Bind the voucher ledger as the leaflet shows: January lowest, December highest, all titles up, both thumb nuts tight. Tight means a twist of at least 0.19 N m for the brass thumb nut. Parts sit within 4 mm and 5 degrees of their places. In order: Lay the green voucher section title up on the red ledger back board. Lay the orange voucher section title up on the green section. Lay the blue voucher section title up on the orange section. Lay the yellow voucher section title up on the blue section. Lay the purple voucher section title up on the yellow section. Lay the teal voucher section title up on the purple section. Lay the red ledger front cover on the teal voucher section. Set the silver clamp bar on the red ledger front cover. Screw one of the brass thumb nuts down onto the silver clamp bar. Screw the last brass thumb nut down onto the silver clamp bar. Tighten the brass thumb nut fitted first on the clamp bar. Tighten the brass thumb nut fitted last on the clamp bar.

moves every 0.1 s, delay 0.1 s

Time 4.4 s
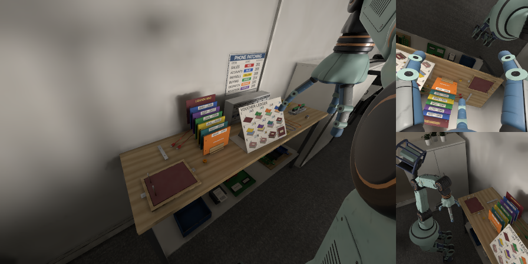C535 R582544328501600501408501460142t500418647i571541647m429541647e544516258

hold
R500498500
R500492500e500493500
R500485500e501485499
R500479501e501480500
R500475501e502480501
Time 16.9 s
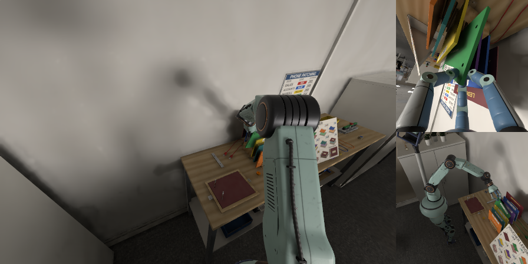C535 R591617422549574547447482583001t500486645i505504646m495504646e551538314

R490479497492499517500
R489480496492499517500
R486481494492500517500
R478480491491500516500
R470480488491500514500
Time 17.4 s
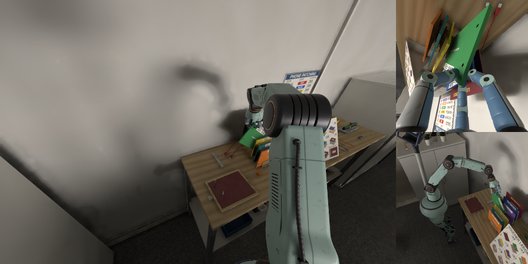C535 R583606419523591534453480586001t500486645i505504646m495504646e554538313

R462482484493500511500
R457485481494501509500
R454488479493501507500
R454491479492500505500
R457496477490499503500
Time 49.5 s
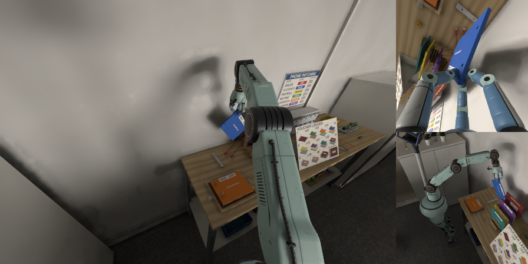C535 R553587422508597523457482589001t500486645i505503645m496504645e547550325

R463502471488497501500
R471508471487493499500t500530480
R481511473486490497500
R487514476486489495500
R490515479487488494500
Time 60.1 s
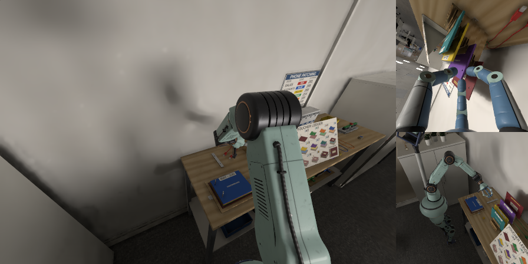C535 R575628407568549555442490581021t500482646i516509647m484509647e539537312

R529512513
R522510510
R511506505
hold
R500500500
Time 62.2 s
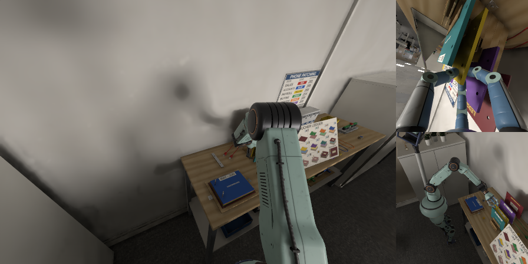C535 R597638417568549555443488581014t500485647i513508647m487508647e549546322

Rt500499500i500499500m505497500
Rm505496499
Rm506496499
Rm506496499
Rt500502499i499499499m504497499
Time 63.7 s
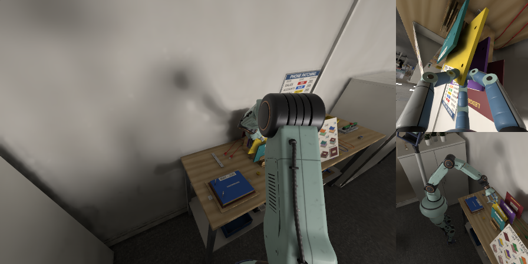C535 R594624415551572547447483583002t500487645i506505644m497505645e551537312

R490477497492499518500
R488479496491499518500
R486481494491500518500
R479480491491500517500
R468480487492500515500
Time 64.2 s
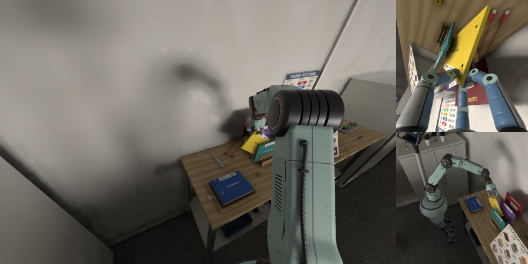C535 R585613412524591534453480586002t500487645i506505644m497505645e554534308

R459481483492500513500
R454484480492500510500
R453489479493501507500t500530480i470482471
R452492478492501505500
R455495476490499503500m531480467
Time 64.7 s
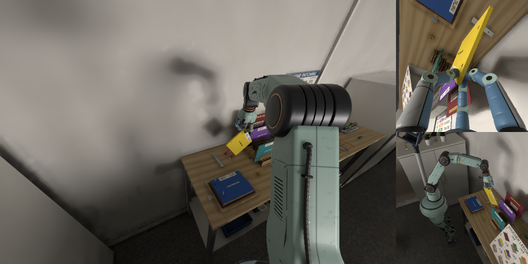C535 R560605401508597522457484589001t500487646i506504643m497504645e548530303

R461499477487495500500
R468502480485491498500
R476503484485489496500
R482504487486488495500
R485504488487488494500
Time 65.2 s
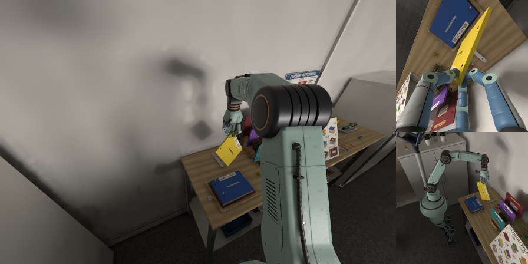C535 R544606391511599499442507581001t500487646i506504643m497504645e541532306

R487504489487487493500
R488503490488487492500
R488504491489487491500
R488504492490487490500
R489505492490488490500
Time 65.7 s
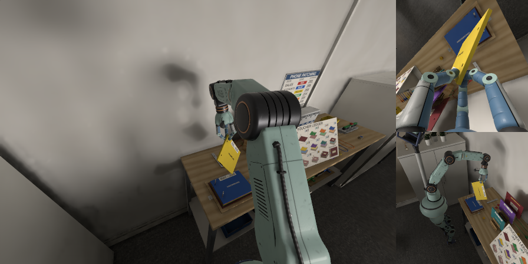C535 R538608385529594483428533561001t500487646i506504643m497504645e534537311

R489504491490488489500
R489505491491488488500
R488506491491489488500
R488508491491490487500
R488509492492491486500
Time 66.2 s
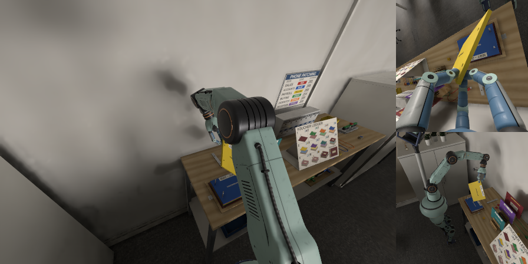C535 R532611380553582477427557537002t500487646i506504643m497504645e525542314

R487512491492490485500
R487514491493491485500
R487518491493491484500
R488520491493491484500
R489522492494491484500
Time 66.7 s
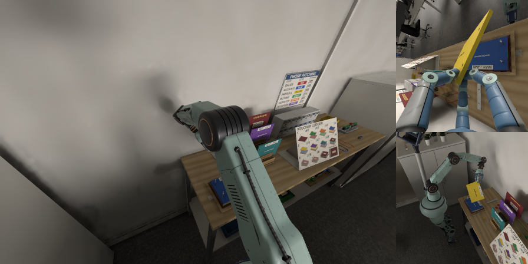C535 R526619375577560479442580516002t500486646i506504643m497504645e514550317

R490525492495491484500
R490528492496492483500
R491531493496493482500
R493534494496493482500
R496536495497494482500
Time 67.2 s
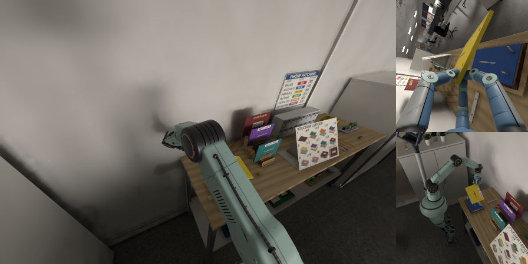C535 R522634372594531488469595502002t500486646i506504643m497504645e501565321

R498540497498496482500
R499546498498497482500
R500543499498498485500
R501534499499499489500t500530479
R501520499500499494500
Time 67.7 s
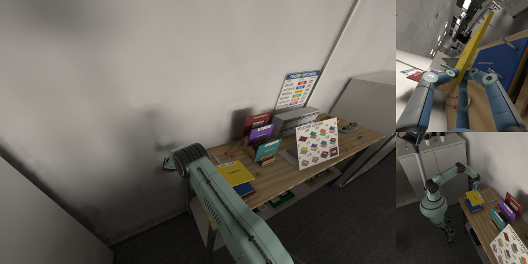C535 R521655371600502492497600498002t500486646i506504643m497504645e494592327

R501509499
hold
R500500500
R500500500
hold
hold
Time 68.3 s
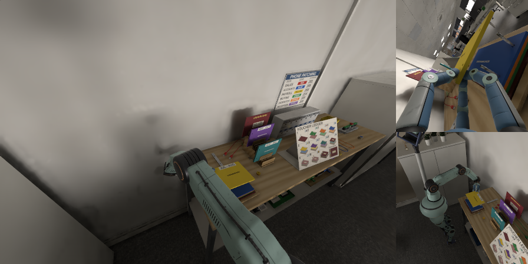C535 R521658371600501493499600498002t500486646i506504643m497504645e494595327

R502505496501500498500
R504510493503501497500
R504511492504501497500
R503510493503500498500
R502506495
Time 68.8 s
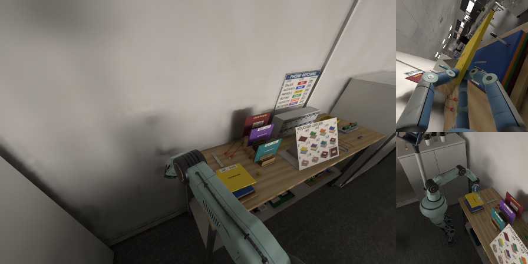C535 R523662368600498492502600503002t500486646i506504643m497504645e493598328

hold
hold
R500500500500501499500
hold
hold
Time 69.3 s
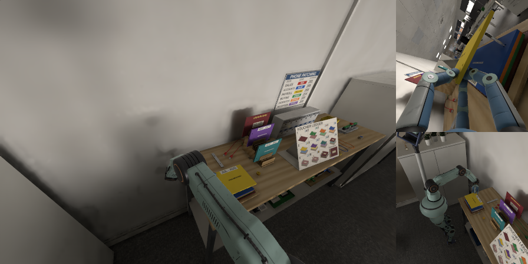C535 R523663367600498492502600504002t500486646i506504643m497504645e493598328

hold
R500500500500499500500
R500502500
R500503500
R500504500
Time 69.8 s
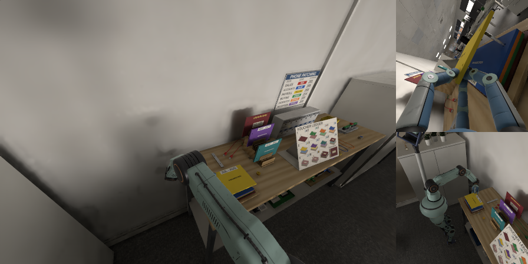C535 R523664367600499492502600504002t500486646i506504643m497504645e493599328

R500504500
R500504500
R500504500
R500504500
R500504500
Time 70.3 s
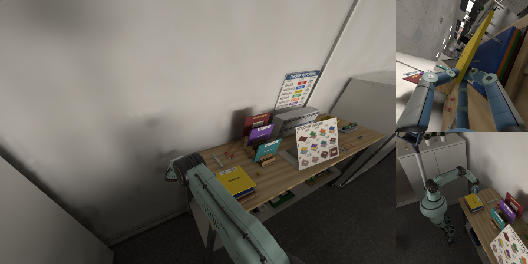C535 R523666368600499492502600504002t500486646i506504643m497504645e493601328

R500504500
hold
hold
hold
R501504500
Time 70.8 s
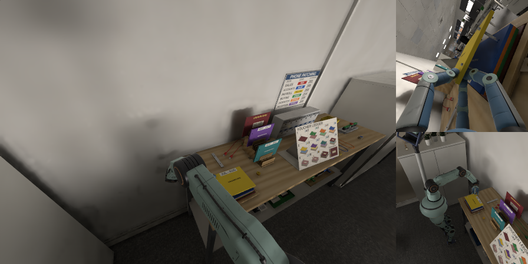C535 R523668368600499492502600504002t500486646i506504643m497504645e493602328

R501507499
R501508500
R500508500
R500507500
R501505500
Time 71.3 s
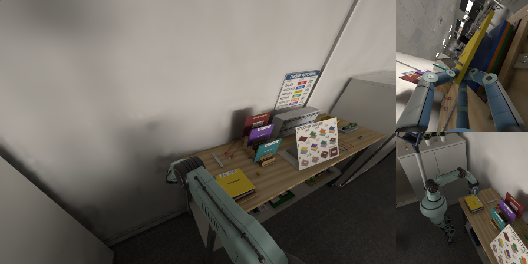C535 R523672367600498492502600504002t500486646i506504643m497504645e493606328

hold
hold
R500500500
hold
hold
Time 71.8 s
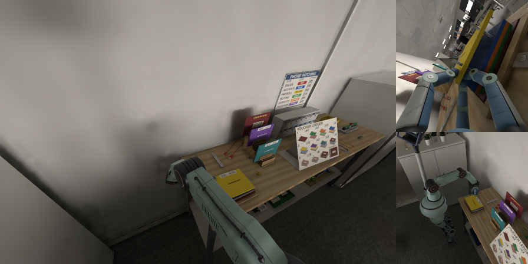C535 R523672368600499492502600504002t500486646i506504643m497504645e493606328

hold
R500500500i470483472
hold
Rm530480467
Ri471483472
Rt500529480i473483474m528480469
R500501500500500500500t500515492i487491489m513489488
R500502500t500499500i503500500m497500500
R499502501501500499500t500498500i506501501m494501501
R498501501501499500500t500497500i508503501m492503501
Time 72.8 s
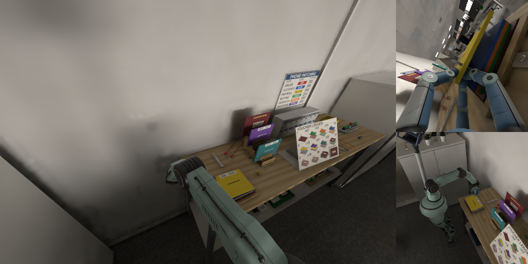C535 R523672368600499492501600504005t500484647i508503643m495504644e493607328

R493500502500498502500t500498499
R485499505500496504500i504503500m497501500
R479496507500494505500t500501500i500501500m500500499
R476492508500492507500i498500500m502500500
R481480505500490510500i497499500m502500500
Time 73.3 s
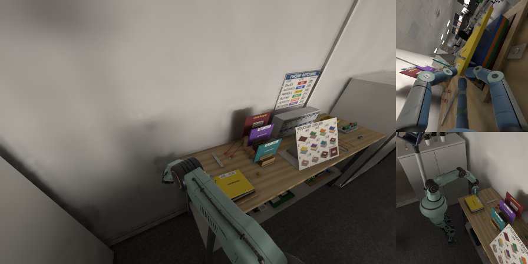C535 R516671370600505500495600504015t500482646i514507644m489507645e489603325

R488464503499489512500i500501501m495502501
R496455503501489513500t500499500i503502502m494502501
R502453506504490513500m494502501
R509462510508494512500
R516471515512499512500i502501501
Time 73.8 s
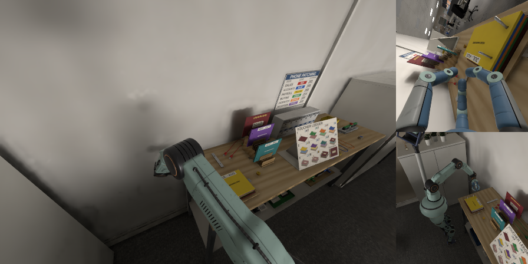C535 R512652374594527520472596505019t500482646i515508645m485509646e493569317

R520479518514502511500i501501501
R522483519514503510500
R522485518514503509500
R522485517515503509500
R522484518515503509500
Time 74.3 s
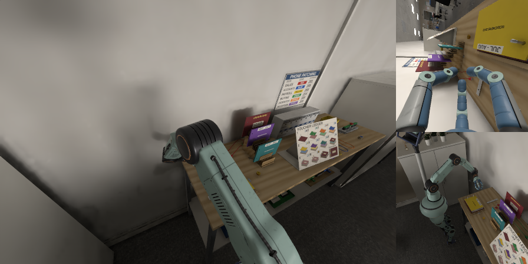C535 R524641383588539526454584530021t500482646i516510647m484509646e504556316

R522485518515503509500
R522485518515503509500
R522485518515503509500
R522485518515503509500
R522485518514503509500
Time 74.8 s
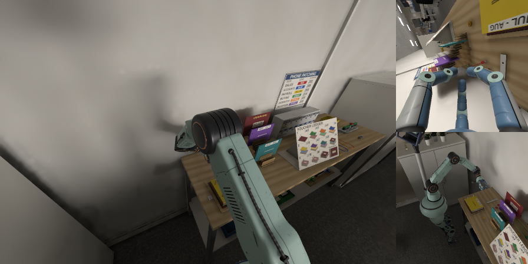C535 R536633394583546533444562554021t500482646i516510647m484509646e515547315

R523485518515502509500
R522486517515502509500
R522485518515503509500
R522485518514503509500
R522485518515503509500
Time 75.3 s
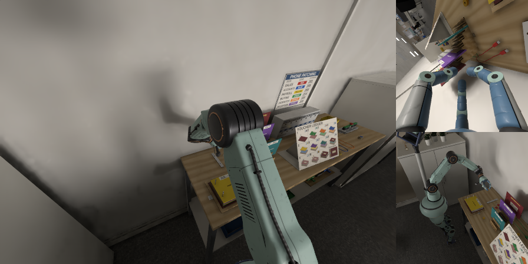C535 R548625404576549542439534571021t500482646i516510647m484509646e524541313

R522485518515503509500
R522486517515502509500
R522486518515502509500
R526488519514503509500
R531492520513503508500
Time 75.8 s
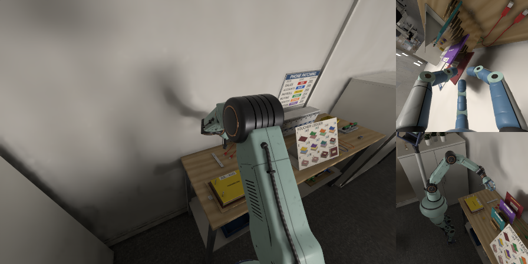C535 R560617414570549551440502580021t500482646i516510647m484509646e532538312

R535499520510502506500
R535508519505500503500
R532513516
R525512511
R515507506
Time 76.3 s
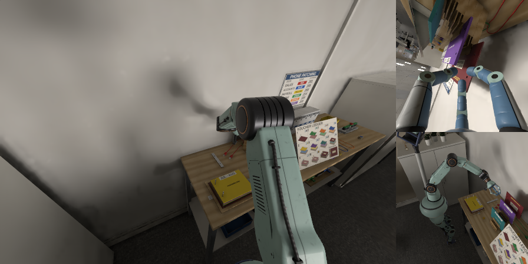C535 R578619424568548556443488581021t500482646i516510647m484509646e540543318

R506503503
R502501501
hold
hold
R501500501
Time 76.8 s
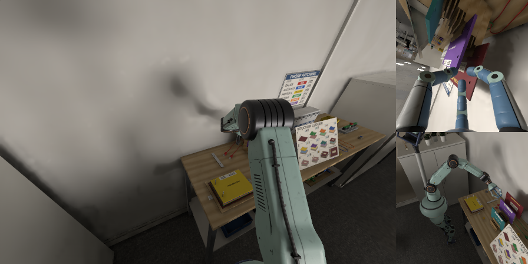C535 R581621425568548556442488581021t500482646i516510647m484509646e541543319

R507503504
R514507507
R517508508
R516507507
R514507506
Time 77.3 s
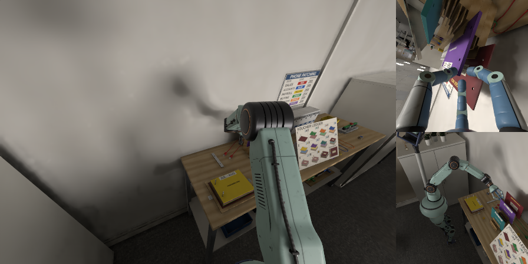C535 R588624429568548556442488581021t500482646i516510647m484509646e544547322

R512506506
R508503504
hold
hold
hold
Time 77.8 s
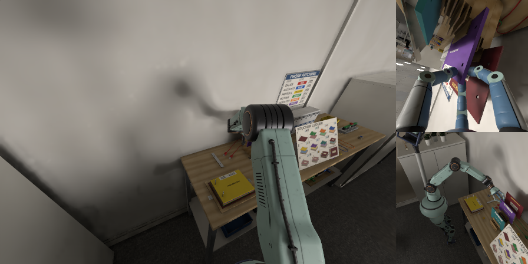C535 R591625431568548556442488581021t500482646i516510647m484509646e546548323

hold
Rt500504500i496497500m504498500
hold
Rt500504500i496497500
Ri495497500m504498500
Rt500499500i495497500m504497500
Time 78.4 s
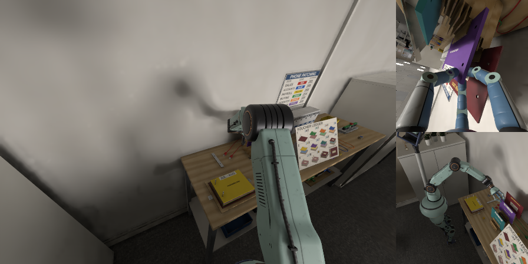C535 R591625431568548556442488581013t500485647i513507647m487508647e546548323

Ri495497499m504497500
Ri494496499m504497500
Ri494496499m505497500
Rm505497500
Ri498498499m502498499
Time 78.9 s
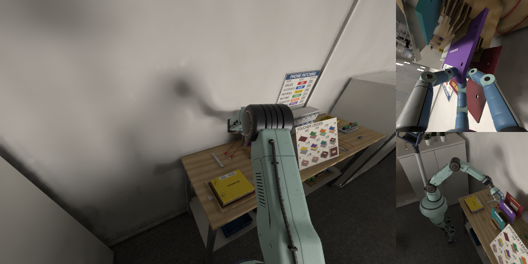C535 R591625431568548556442488581007t500483647i507504648m493505648e546548323

Rt500513494i484490489m515491489
Rt500525486i471483475m528483475
R500499500499500501500t500532478i464479462m535480463
R499492499498500505500t500530479m534480464
R499483499496500509500t500530480m534480465
R497477498494500513500
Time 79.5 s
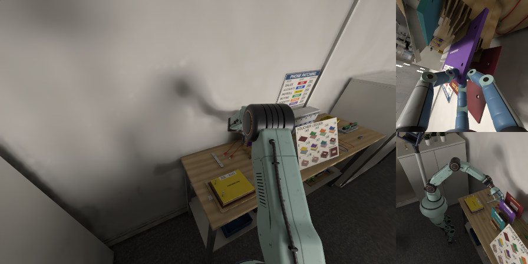C535 R591623430565553554443487581001t500486645i505504646m495504645e547546321

R495474498493500516500i466479464
R494473498493500517500
R492475497492499517500
R492477497492499517500
R491478497492500517500
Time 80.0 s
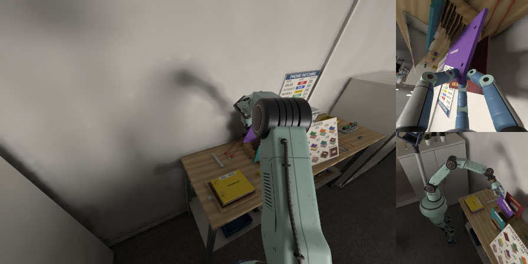C535 R587610429546576546448482583001t500486645i505504646m495504645e550541317

R489480496492500517500
R486481494492500517500
R479480491492500516500
R472480488492500514500
R463481484492500512500
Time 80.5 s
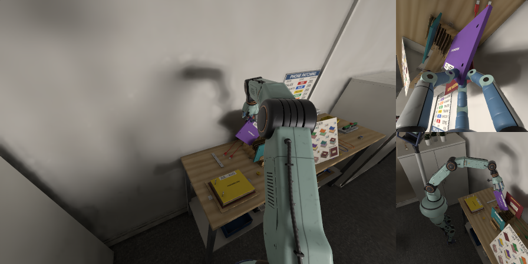C535 R578599425520592533454479586001t500486645i505504646m495504645e553543318

R457485482493501509500
R454488480493501507500
R454490478492501505500
R457495475490499503500
R460500473488497501500
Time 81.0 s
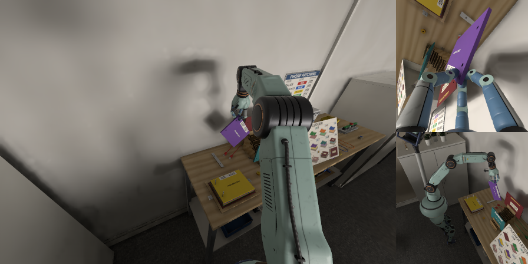C535 R554592414507598520457485589001t500486645i505503646m495504645e546539315

R470505474487493499500
R478509476486490497500
R484511479486489495500
R487512482487488494500
R489511483488488493500
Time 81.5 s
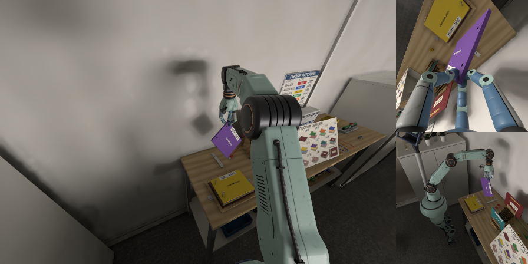C535 R540596401510599499442507581001t500486645i504503646m495504645e539541316

R490511483488487492500
R491511485489487492500
R492512486490488492500
R492512486490488491500
R492512486491488490500
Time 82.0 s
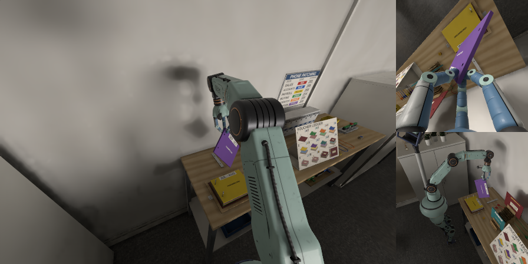C535 R536603392527595483428531562001t500486646i504503646m495503645e533543317

R491513486491488489500
R491513486491489488500
R490515487492489487500
R489515488492490487500
R489516488492491487500
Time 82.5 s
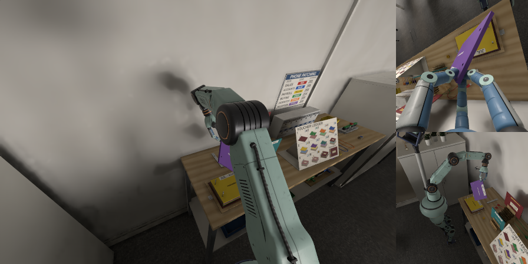C535 R531610384551583478426556538001t500485646i504503646m495503645e524545317

R489517488493491486500
R489518487493491485500
R489518487493491485500
R490519488494491485500
R491519490495492485500
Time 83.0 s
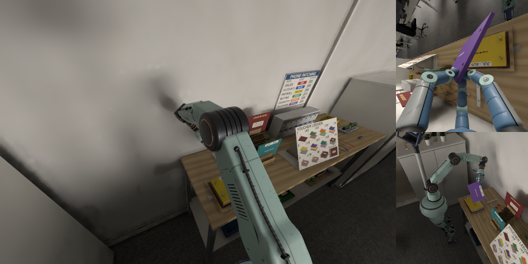C535 R526619378575563479440578518001t500485646i504503646m495503645e513551318

R491522490495492484500
R491524490495492484500
R492525491496493484500
R494528492497494483500
R495532494497494482500
